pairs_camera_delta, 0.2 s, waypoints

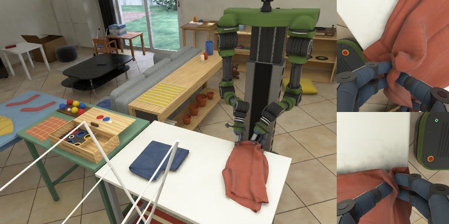R 447 195 1612, 14 86 49, 47 -49 73, 1, tips 0 -8 142, 12 10 144, -12 10 144. L 537 197 1538, -7 89 46, -90 14 -41, 0, tips 0 8 142, 12 -9 143, -12 -8 144. Base. Camera 1852, -9 -85 -52

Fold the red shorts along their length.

R: position x=-1 y=+1 z=+2 rotation rx=+0.2 ry=-0.1 rz=+0.3 grip=-1 thumb thumb_x=+0 thumb_y=+21 thumb_z=-12 index index_x=+0 index_y=-17 index_z=-8 middle middle_x=+0 middle_y=-16 middle_z=-7 | L: position x=-1 y=+0 z=+1 rotation rx=-0.1 ry=-0.1 rz=+0.2 thumb thumb_x=+0 thumb_y=-20 thumb_z=-12 index index_x=+0 index_y=+16 index_z=-7 middle middle_x=+0 middle_y=+14 middle_z=-7 | base forward=+0 left=+0 turn_left=+0.0
